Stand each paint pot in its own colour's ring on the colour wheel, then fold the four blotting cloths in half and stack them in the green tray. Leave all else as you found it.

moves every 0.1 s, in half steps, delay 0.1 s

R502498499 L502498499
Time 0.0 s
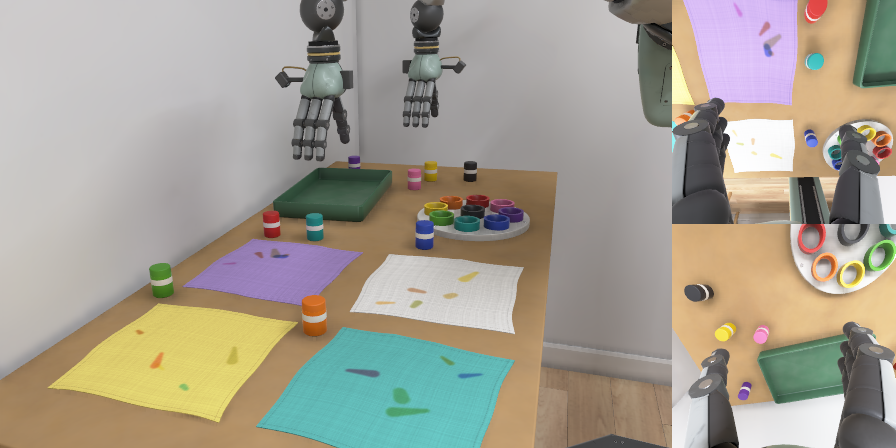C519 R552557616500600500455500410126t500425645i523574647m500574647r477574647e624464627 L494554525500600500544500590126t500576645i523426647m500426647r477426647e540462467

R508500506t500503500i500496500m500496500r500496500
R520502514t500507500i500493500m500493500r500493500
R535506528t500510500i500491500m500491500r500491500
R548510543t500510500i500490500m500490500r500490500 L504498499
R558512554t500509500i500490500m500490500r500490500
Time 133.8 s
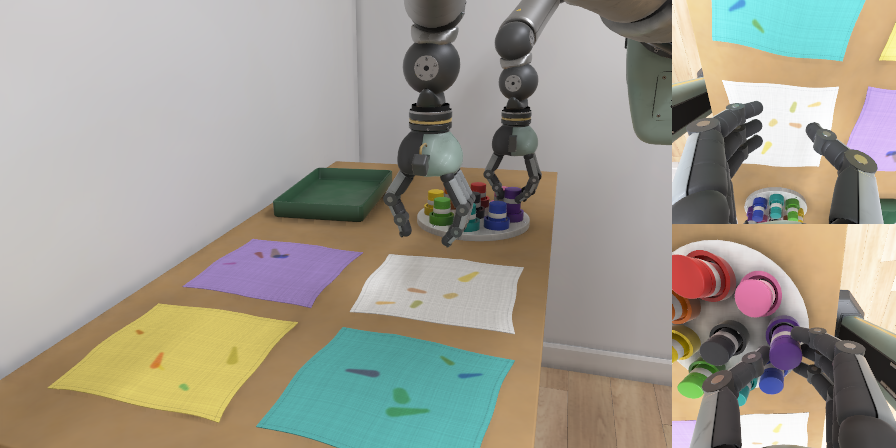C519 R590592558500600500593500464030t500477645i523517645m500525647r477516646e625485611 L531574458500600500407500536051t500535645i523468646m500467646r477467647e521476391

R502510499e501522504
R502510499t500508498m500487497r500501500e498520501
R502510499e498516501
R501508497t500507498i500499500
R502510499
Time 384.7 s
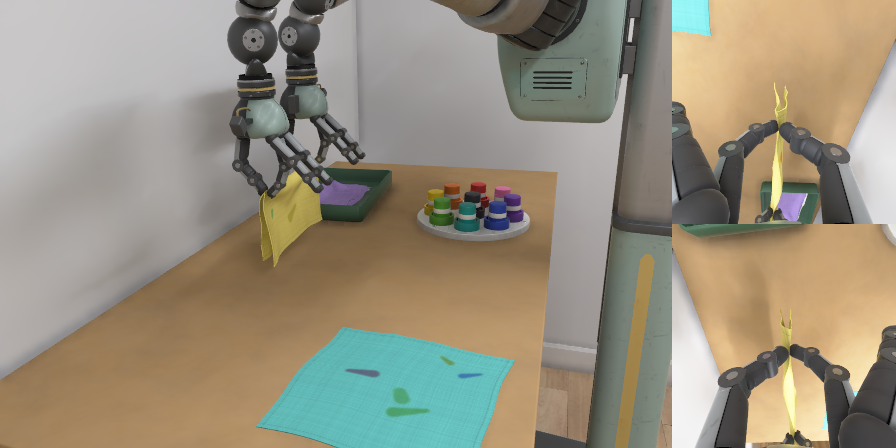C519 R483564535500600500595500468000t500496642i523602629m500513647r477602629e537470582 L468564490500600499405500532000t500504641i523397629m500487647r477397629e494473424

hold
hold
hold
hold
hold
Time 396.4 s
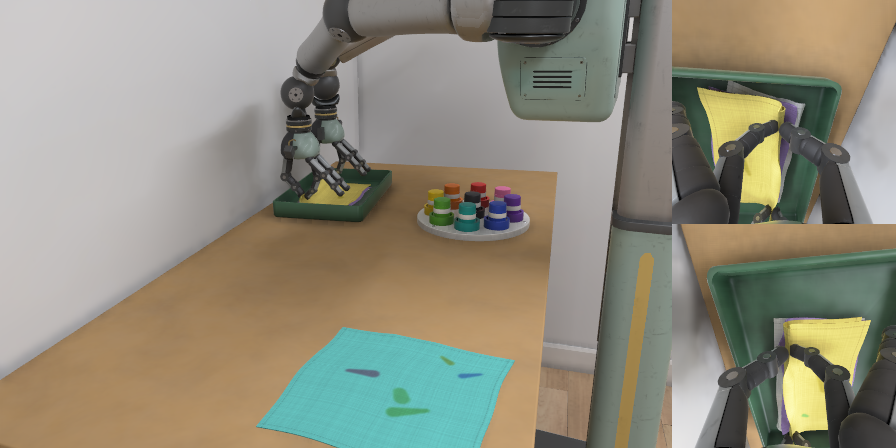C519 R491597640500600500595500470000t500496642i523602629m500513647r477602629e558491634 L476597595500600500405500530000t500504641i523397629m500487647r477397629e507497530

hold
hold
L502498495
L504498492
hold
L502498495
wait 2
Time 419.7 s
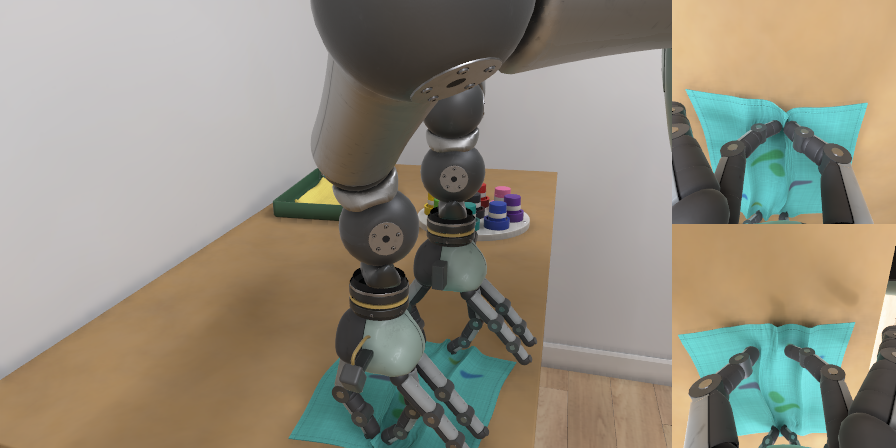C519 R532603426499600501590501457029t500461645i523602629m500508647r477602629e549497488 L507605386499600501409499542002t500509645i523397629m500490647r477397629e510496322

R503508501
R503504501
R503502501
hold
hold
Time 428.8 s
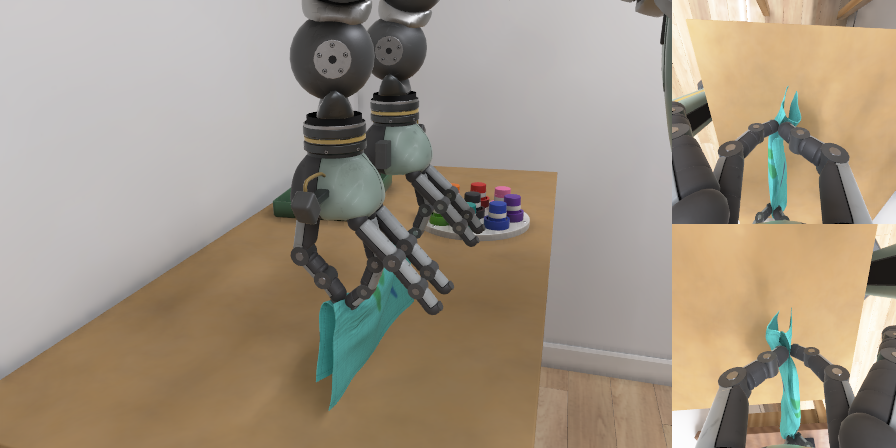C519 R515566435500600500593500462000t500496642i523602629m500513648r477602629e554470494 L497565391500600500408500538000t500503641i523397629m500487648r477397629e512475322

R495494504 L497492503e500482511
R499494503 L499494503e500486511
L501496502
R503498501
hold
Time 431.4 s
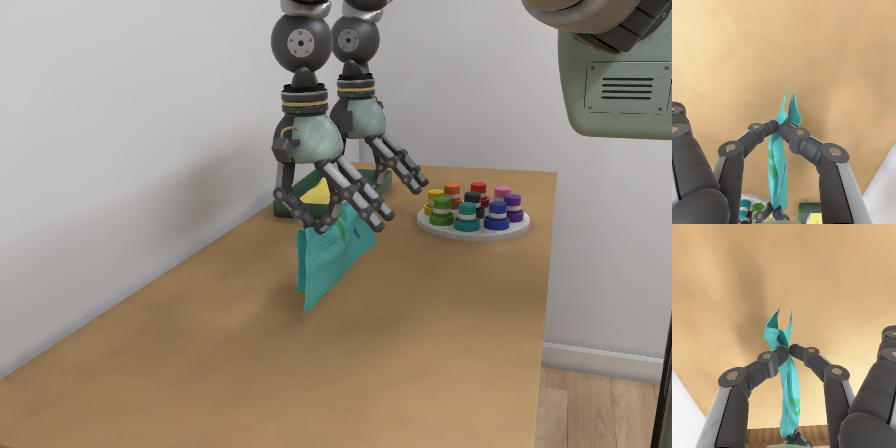C519 R505565495500600499593500463000t500496642i523602629m500513648r477602629e543470557 L487564451500600500407500537000t500503641i523397629m500487648r477397629e503472386

B535451501
B532455501
B528460501
B524466501
B519474500
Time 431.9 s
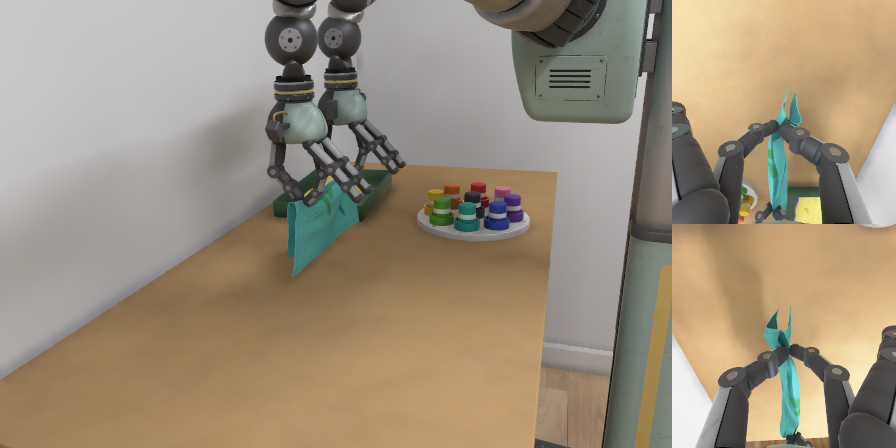C519 R500565524500600499593500463000t500496642i523602629m500513648r477602629e539470585 L482564480500600500407500537000t500503641i523397629m500487648r477397629e499472413

B513482500
B507489500
hold
hold
hold
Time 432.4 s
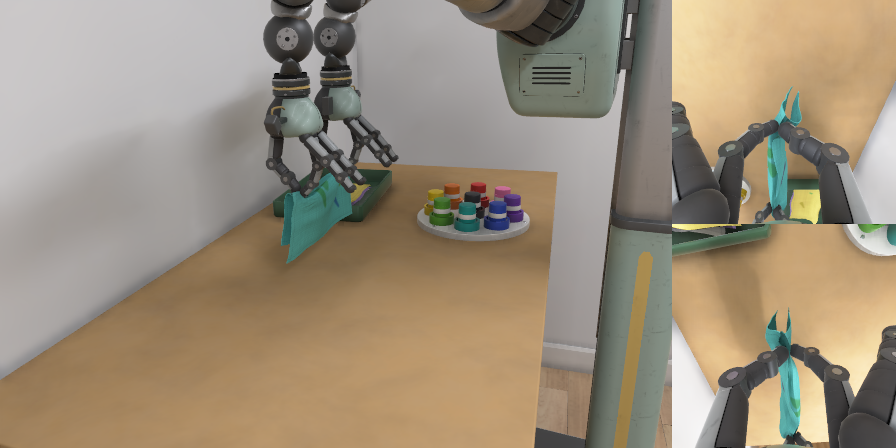C519 R499565533500600499593500463000t500496642i523602629m500513648r477602629e538470591 L481564488500600500407500537000t500503641i523397629m500487648r477397629e498472420

hold
hold
hold
hold
hold
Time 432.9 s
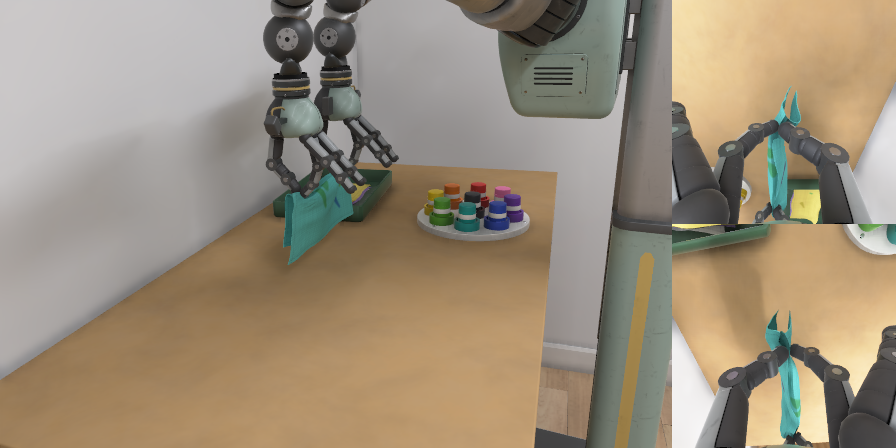C519 R498565533500600499593500463000t500496642i523602629m500513648r477602629e538470591 L481564488500600500407500537000t500503641i523397629m500487648r477397629e498472420

hold
hold
hold
hold
hold
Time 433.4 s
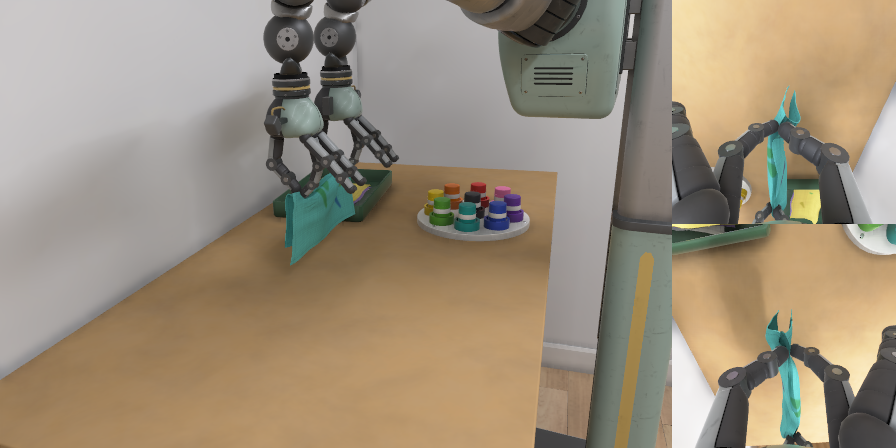C519 R499565532500600500593500463000t500496642i523602629m500513648r477602629e538470591 L481564488500600500407500537000t500503641i523397629m500487648r477397629e498472420

R503498503
R504498505 L506498504
R507498508e504488501 L508498510
R509498514e506484506 L509498514
R511498520e508484510 L510498518
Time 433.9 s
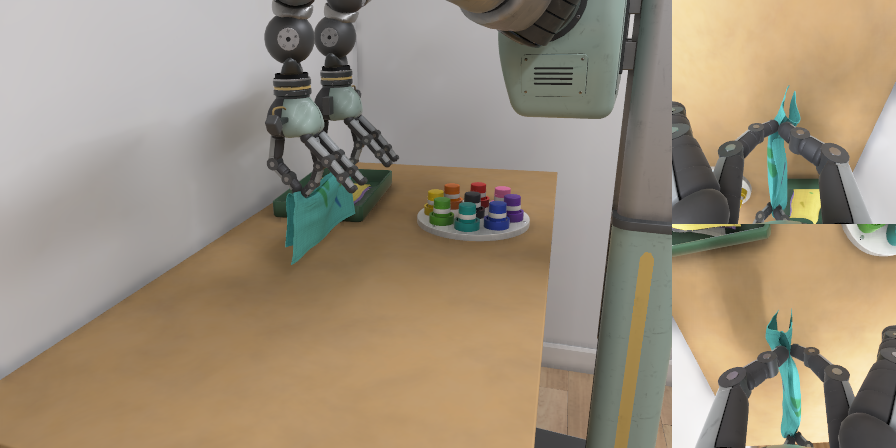C519 R499565534500600500593500463000t500496642i523602629m500513648r477602629e539468592 L482564489500600500407500537000t500503641i523397629m500487648r477397629e497472422

R512498523e508490516 L514498523
R515498527e508494523 L515498527
R517498530 L517498530500498500500
R518498536500498500500 L520498533
R520498540 L522498539
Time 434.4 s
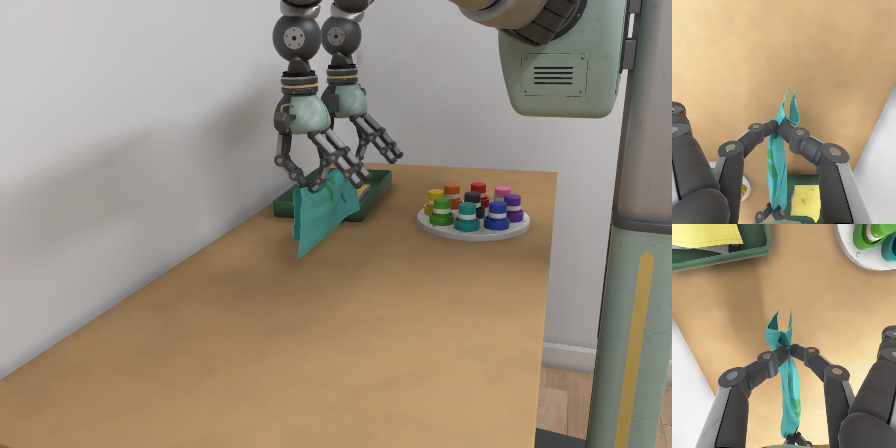C519 R502565540500600499593500463000t500496642i523602629m500513648r477602629e541466599 L485564496500600500407500536000t500503641i523397629m500487648r477397629e494470428

R521498544 L523498543
R523498549 L524498547
R526498552500498500500 L526498552500498500500
R527498556 L529498556
R529498560 L531498559e484488565
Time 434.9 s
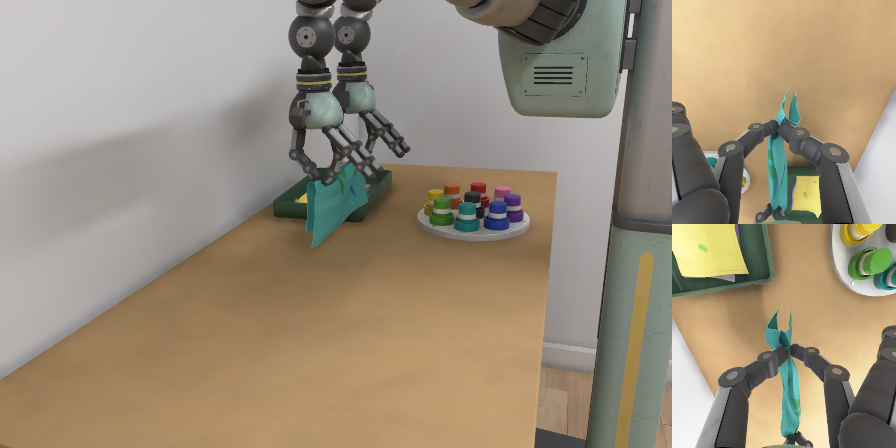C519 R508565553500600499594500465000t500496642i523602629m500513648r477602629e547465612 L491564508500600500406500535000t500503641i523397629m500487648r477397629e489467442

R529496562 L531496559e488484565
R531496559502498499500 L531496559502498499500e490488565
R531498559 L531498559
R529498560500498500500 L531500559
R529498560e543494545 L531498559500498500500
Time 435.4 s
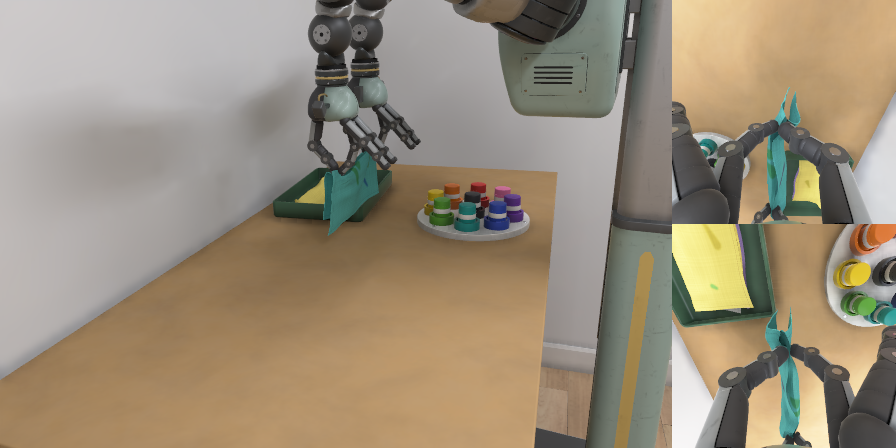C519 R515565569500600500594500466000t500496642i523602629m500513648r477602629e556464626 L499564524500600500406500534000t500503641i523397629m500487648r477397629e486464459

R529498562 L531498559
R529498562502498499500 L532498559
R528498558 L530498557
R528498558 L531498559
R529498560500498500500 L530498557501498502500e510496568
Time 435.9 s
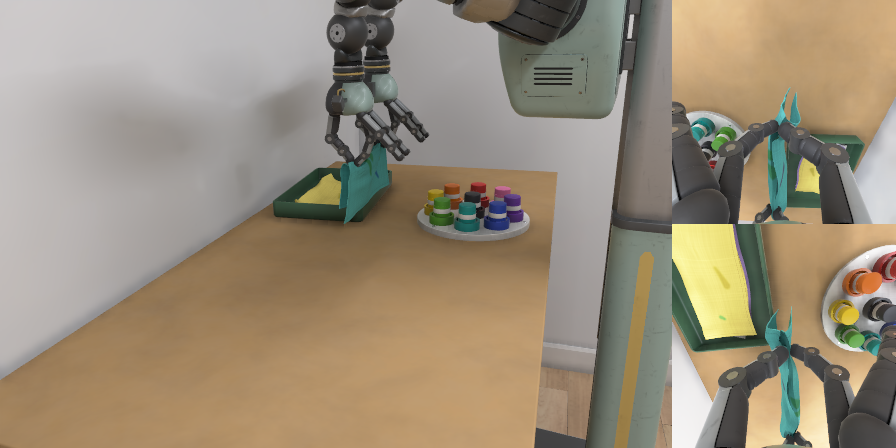C519 R522565586500600500594500467000t500496642i523602629m500513648r477602629e569463637 L506564541500600500406500533000t500503641i523397629m500487648r477397629e486464477

R529498560 L530498557e512496566
R528496558 L530498557e513500563
R528496558 L530500557502498499500e514504561
R528498558 L527498556
R527498554500498500500 L527498554
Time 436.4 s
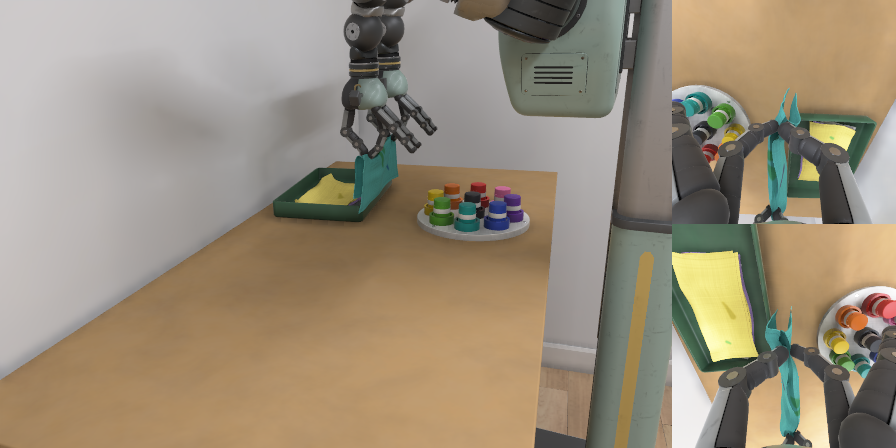C519 R529564602500600500595500468000t500496642i523602629m500513648r477602629e583464647 L514564557500600500405500532000t500503641i523397629m500487648r477397629e490464494

R525498551 L527498550
R522498545502498499500 L524500545500498500500
R520498542 L522498541
R517496537e531500511 L518498536
R515496533e528500509 L517498530
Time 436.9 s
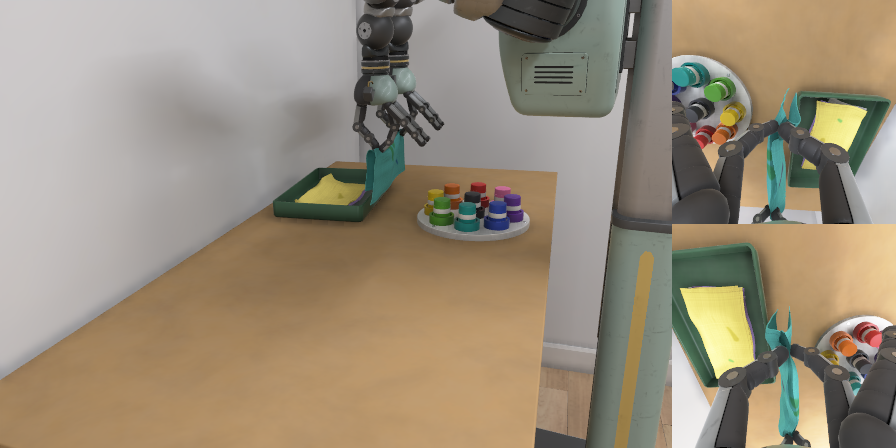C519 R535565616500600500595500469000t500496642i523602629m500513648r477602629e594466652 L520564570500600500405500531000t500503641i523397629m500487648r477397629e495465507

R514498529e524504509 L515498527
R513498525e522504508 L515498525
R511498520 L511498521
R510498516 L510498516
R508498510500498500500 L508498510
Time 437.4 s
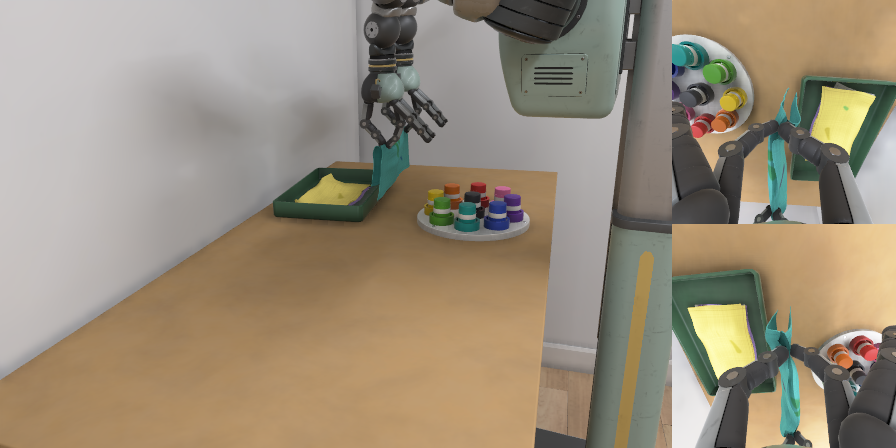C519 R538564624500600500595500469000t500496642i523602629m500513648r477602629e601467654 L524564578500600500405500531000t500502641i523397629m500487648r477397629e499466513

R506498506 L506500506500498500500
R503498503
L502498499
hold
hold
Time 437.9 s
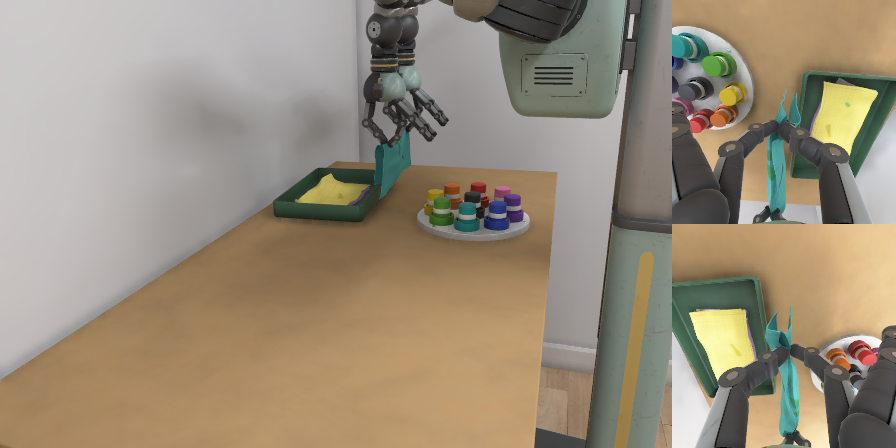C519 R539564626500600500595500470000t500496642i523602629m500513648r477602629e602467654 L525564580500600500405500530000t500502641i523397629m500487648r477397629e500466515

hold
hold
R501498496 L501498496
R500498494 L500500494
hold
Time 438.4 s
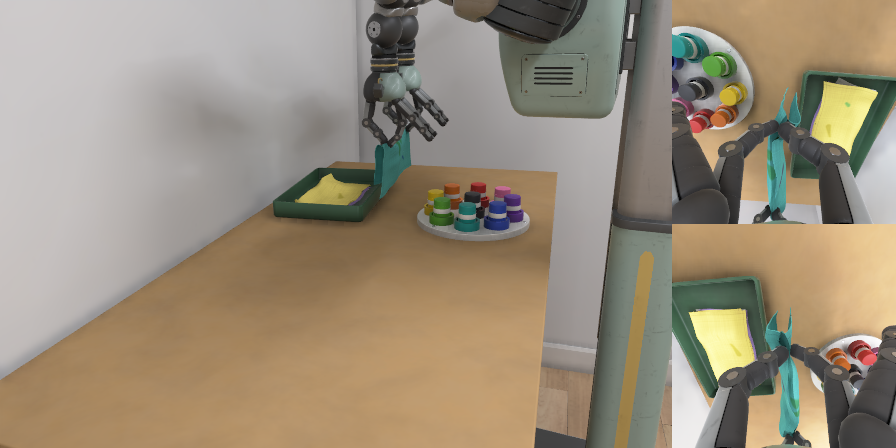C519 R539564625500600500595500470000t500496642i523602629m500513648r477602629e602467654 L525564579500600500405500530000t500502641i523397629m500487648r477397629e500466514

hold
hold
R501500497 L501500497
R499502498 L499504498
R497506499 L497506499
R497510497 L497510497
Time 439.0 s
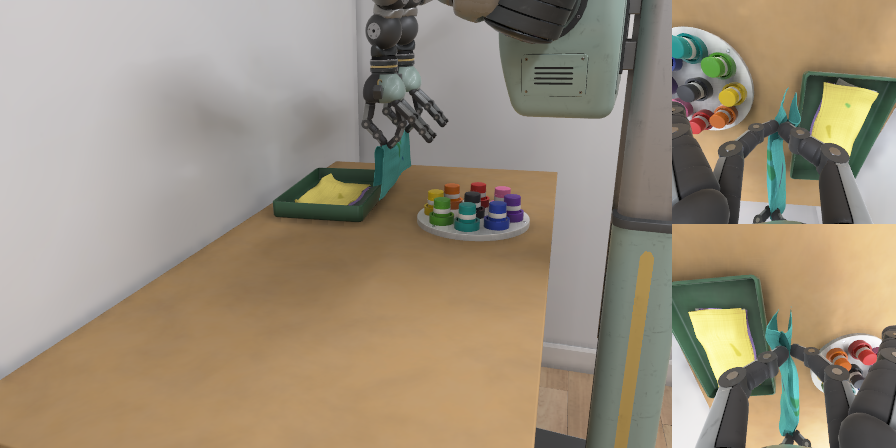C519 R539565625500600500595500470000t500496642i523602629m500513648r477602629e601468654 L524565579500600500405500530000t500502641i523397629m500487648r477397629e500467515

R495512497 L495512497
R496514499 L493514498
R494516500 L494518500
R494520500 L494520500
R490522501 L492522501
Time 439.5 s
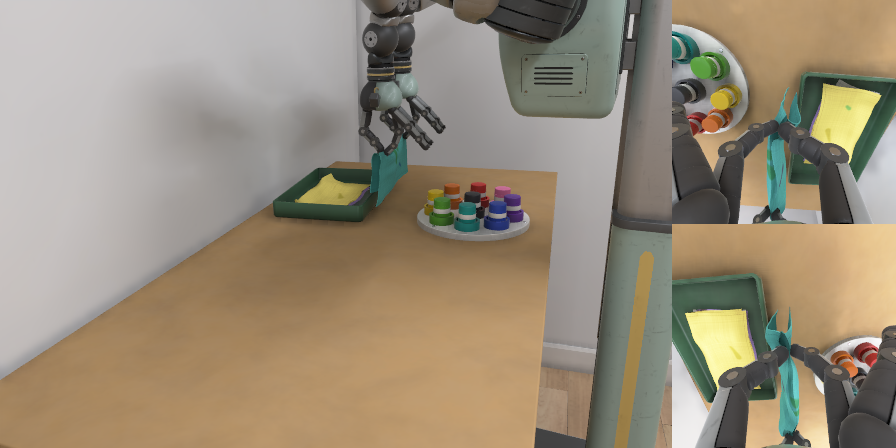C519 R537570626500600500595500470000t500496642i523602629m500513648r477602629e598470654 L523570580500600500405500530000t500502641i523397629m500487648r477397629e499470515

R488522502 L487524500
R486522503 L485524501
R482522502 L482522504
R480520503 L480520504e503508508
R479518505 L478518503
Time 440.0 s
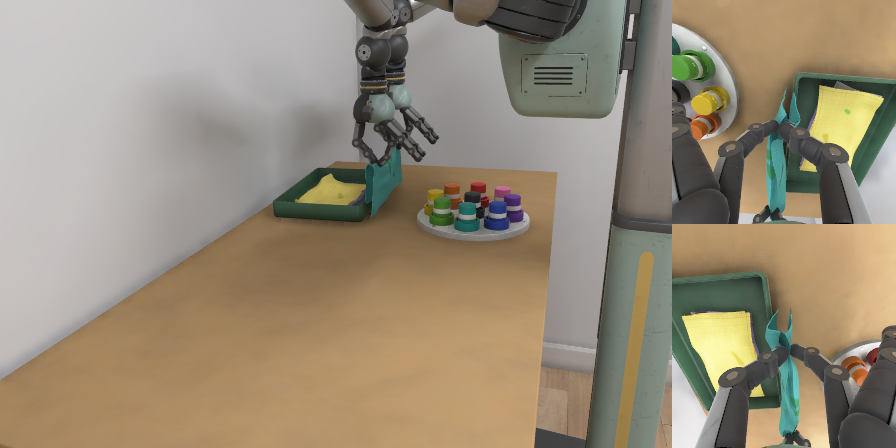C519 R532577627500600500595500470000t500496642i523602629m500513648r477602629e593473654 L518577581500600500405500530000t500502641i523397629m500487648r477397629e499473517

R477516506 L476514504
R474514505 L474514505
R474512505 L475514506
R475512506e478522497 L475514506
R475512506 L475512506
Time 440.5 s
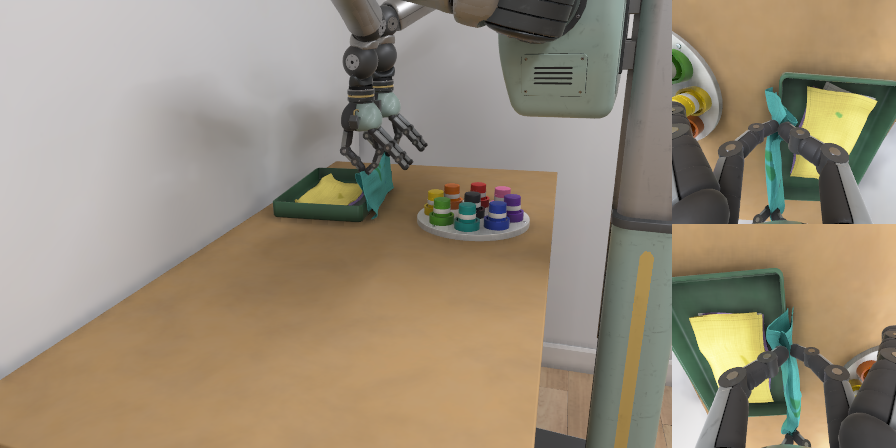C519 R525581629500600500595500470000t500496642i523602629m500513648r477602629e587476652 L511581583500600500405500530000t500502641i523397629m500487648r477397629e498476518

R475512506 L475512506
R474510505 L474512505
R474512505 L474512505
R475512506m500492497 L474512505
R475512506 L474512505
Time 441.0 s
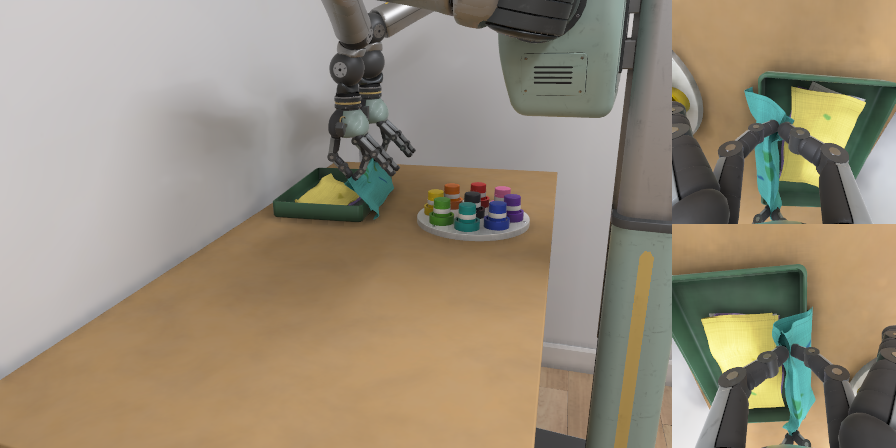C519 R518585632500600500595500470000t500496642i523602629m500513648r477602629e581479650 L504585586500600500405500530000t500502641i523397629m500487648r477397629e499479519

R475512506 L473512507
R473512507 L473512507
R472510505 L474512505
R474510505 L474510505
R474510505 L475510506
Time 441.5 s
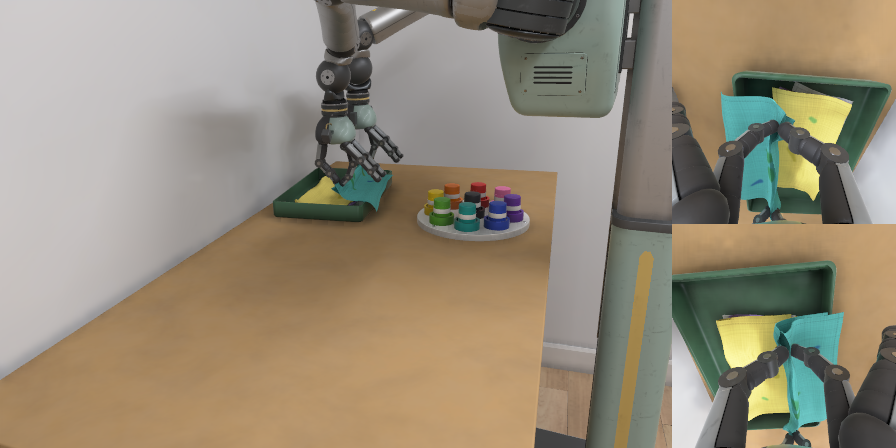C519 R510589634500600500595500470000t500496642i523602629m500513648r477602629e575482647 L496588588500600500405500530000t500502641i523397629m500487648r477397629e499482521

R475510506 L473510507
R473510507 L472510505501500502500
R473510507 L472508505
R472508505 L472508505
R473508507 L473508507
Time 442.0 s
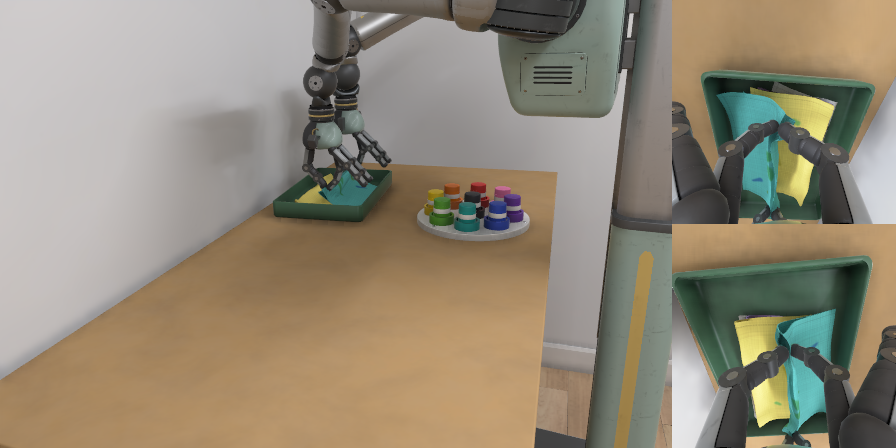C519 R503592636500600500595500470000t500496642i523602629m500513648r477602629e568484643 L488592590500600500405500530000t500502641i523397629m500487648r477397629e501486524

R475508506 L475508506
R475506506 L474508505e509528514
R476504504 L478506503e513530513
R478504503 L480506503
R482504504 L482504504
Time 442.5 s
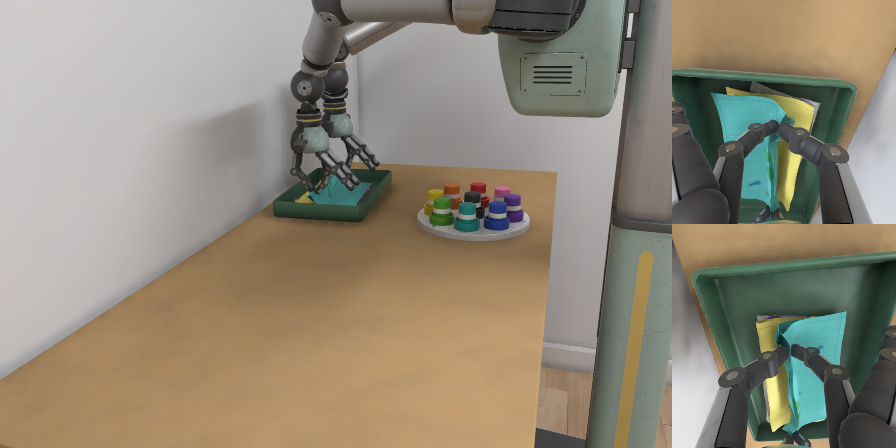C519 R496594639500600500595500470000t500496642i523602629m500513648r477602629e562487639 L481594593500600500405500530000t500502641i523397629m500487648r477397629e503491527

R484502503 L484502503
R488502502 L488502502e513526513
R490502501 L489502499
R492502501 L493502498
R496500499 L495500497
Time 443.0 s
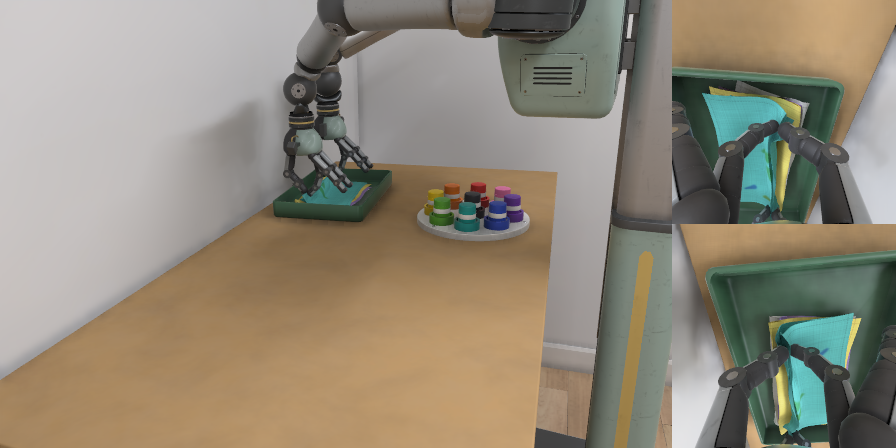C519 R492595640500600500595500470000t500496642i523602629m500513648r477602629e559489636 L477595594500600500405500530000t500502641i523397629m500487648r477397629e505495529

R499498498
hold
hold
L501496496
hold
L501498496
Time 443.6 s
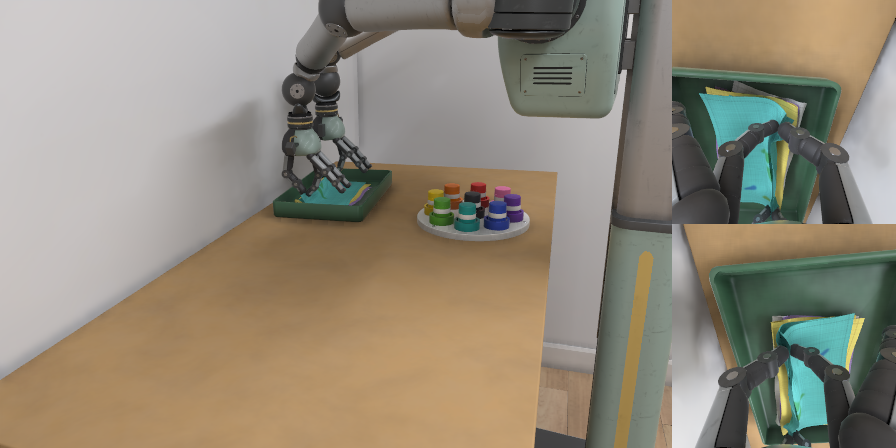C519 R491595640500600500595500470000t500496642i523602629m500513648r477602629e559489636 L477595594499600500405500530000t500502641i523397629m500487648r477397629e505495529

hold
R501496497 L503496497
R503492497 L503492497
R503488497 L503490495
R503488497 L503488495
R503486497 L503486495
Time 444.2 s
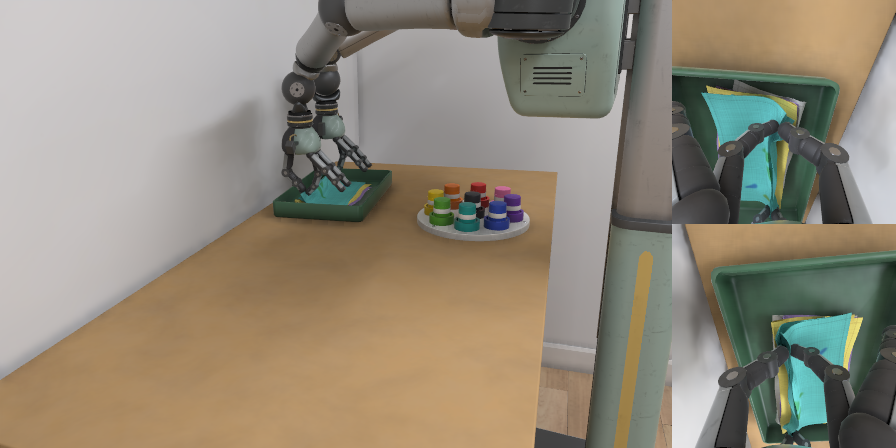C519 R492594640500600500595500470000t500496642i523602629m500513648r477602629e559488636 L477594594499600500405499530000t500502641i523397629m500487648r477397629e505494529

R503486497 L504486494
R501486497 L504486494
R501486497 L503488495
R503484497 L501486496
R503486497 L503486495
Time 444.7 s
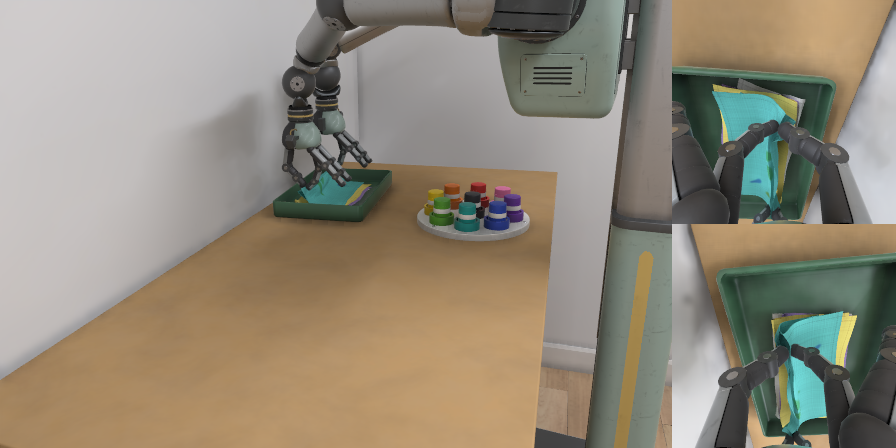C519 R492591640500600500595500470000t500496642i523602629m500513648r477602629e560486637 L477591594499600500405499530000t500502641i523397629m500487648r477397629e505492528

R503486495 L503486495
R503486495 L503488495
R501486497 L503486495
R502486499 L503486497
R503486497 L503486497
